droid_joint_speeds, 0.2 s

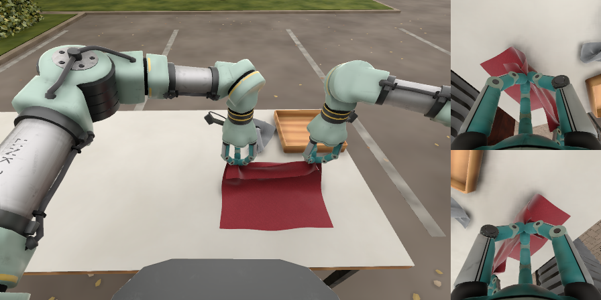R joints 95 45 -97 98 125 -104 -96, 518 -256 946, 0 0 -100, -100 -1 0, 0, tips 0 -10 143, 6 2 141, -8 2 142. L joints 100 5 -106 80 -105 92 46, 515 -36 944, -1 0 -100, 100 1 -1, 0, tips 0 10 145, 5 -3 143, -6 -5 144. Torso joints 359. Base. Head 0 45. Camera 108 -2 1396, 70 0 -71, 0 -100 0

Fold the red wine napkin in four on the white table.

[-0.13, -0.10, 0.04, -0.24, -0.10, 0.06, -0.16, 0.96, 0.000, 0.000, 0.000, 0.000, 0.000, 0.000, 0.000, 0.000, 0.000, -0.11, -0.07, -0.05, -0.28, 0.00, -0.05, -0.18, 1.00, 0.000, 0.000, 0.000, 0.000, 0.000, 0.000, 0.000, 0.000, 0.000, 0.000, 0.000, 0.000, 0.00, 0.00, 0.00]
